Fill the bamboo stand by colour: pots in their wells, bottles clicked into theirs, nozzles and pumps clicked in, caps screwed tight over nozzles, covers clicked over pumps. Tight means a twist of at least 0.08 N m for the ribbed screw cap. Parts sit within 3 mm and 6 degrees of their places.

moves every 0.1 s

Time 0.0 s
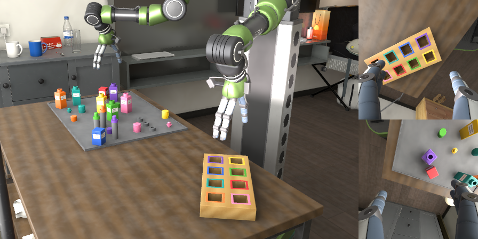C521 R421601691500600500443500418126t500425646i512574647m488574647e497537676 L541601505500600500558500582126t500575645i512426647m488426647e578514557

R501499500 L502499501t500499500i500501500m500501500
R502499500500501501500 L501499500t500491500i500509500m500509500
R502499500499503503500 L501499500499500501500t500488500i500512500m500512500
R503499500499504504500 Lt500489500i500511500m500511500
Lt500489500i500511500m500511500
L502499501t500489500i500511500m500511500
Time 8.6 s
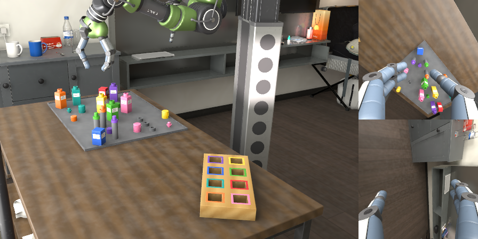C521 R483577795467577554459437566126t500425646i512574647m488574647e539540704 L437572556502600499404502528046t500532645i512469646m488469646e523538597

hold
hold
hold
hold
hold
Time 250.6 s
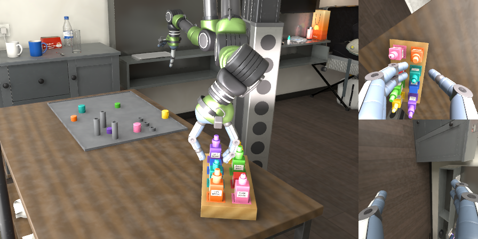C521 R483612794467577554459436566126t500425646i512574647m488574647e539575704 L524603469504600500400504506041t500529646i512471647m488471647e542558554

L466499569501498500500
L464507572501498500500
L464511572501497500500
L464512571
L464512571500498501500
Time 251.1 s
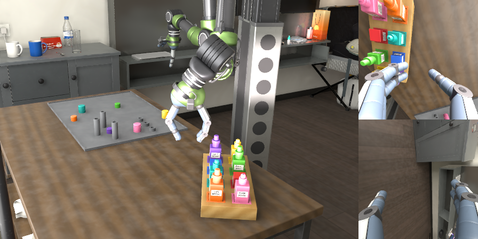C521 R483612794467577554459436566126t500425646i512574647m488574647e539575704 L508606500504600500400504502041t500529646i512471647m488471647e539572581

L464512571500498501500
L465512572500498501500
L465512571500498501500
L465512571500498501500
L465512570500497501500
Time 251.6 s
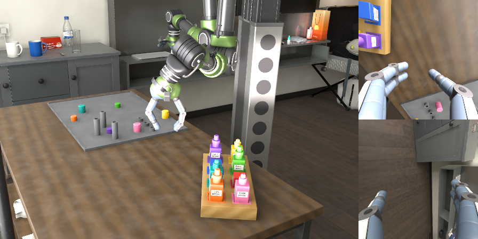C521 R483612794467577554459437566126t500425646i512574647m488574647e539575704 L492611531504600499400504499041t500529646i512471647m488471647e542577607

L465512570
L464512570501498501500
L464512570501498501500
L464512570501498502500
L465514570500498502500
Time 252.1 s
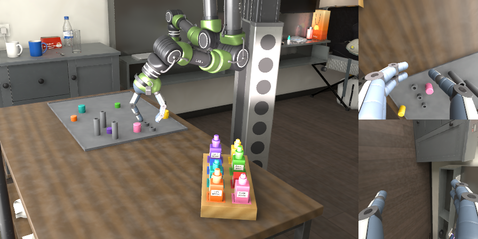C521 R483612794467577554459437566126t500425646i512574647m488574647e539575704 L476616562503600500400503496041t500529646i512471647m488471647e554576620

L466515567500498501500
L472519556500498501500
L478521543
L487520526501499501500
L493516513
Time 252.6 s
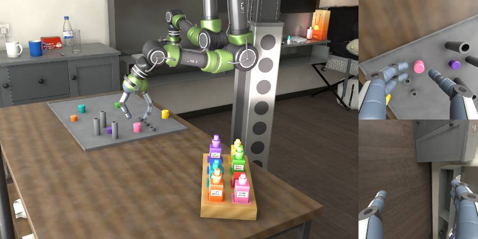C521 R483612794467577554459437566126t500425646i512574647m488574647e539575704 L464624585503600499400503493041t500529646i512471647m488471647e561575617

L498510504
hold
hold
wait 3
L501500499
L501500498
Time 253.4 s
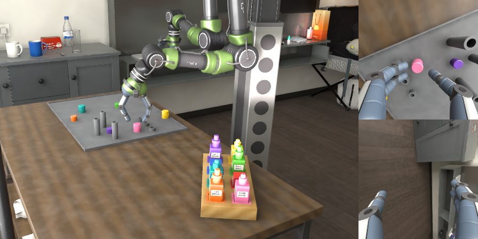C521 R483612794467577554459437566126t500425646i512574647m488574647e539575704 L464627586502600500400502493041t500529646i512471647m488471647e561575617

hold
hold
hold
L501504501t500497500i500503500m500503500
L501508501t500498499i500502499m500501499
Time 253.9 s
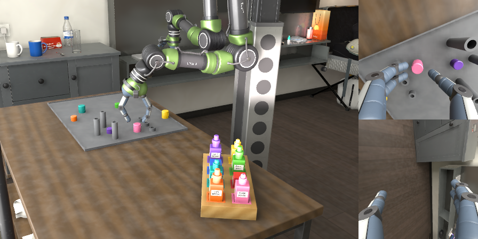C521 R483612794467577554459437566126t500425646i512574647m488574647e539575704 L464628586502600500400502493039t500528646i512472647m488472647e561575617

L501514501t500498500i500503500m500503500
L501515500t500499500i500502500m500501500
L501514500i500501500m500502500
L501510500m500501500
L501506500
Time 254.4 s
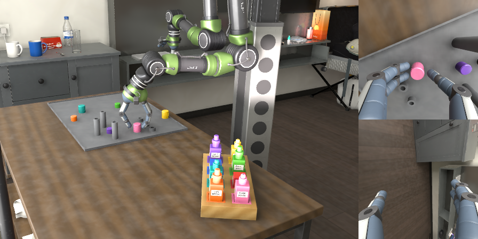C521 R483612794467577554459437566126t500425646i512574647m488574647e539575704 L464634586502600500400502493035t500527645i512474647m488474647e561575617

hold
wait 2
Lt500495500i500505500m500505500
hold
Lt500495500i500505500m500505500
Lt500495500i500505500m500505500
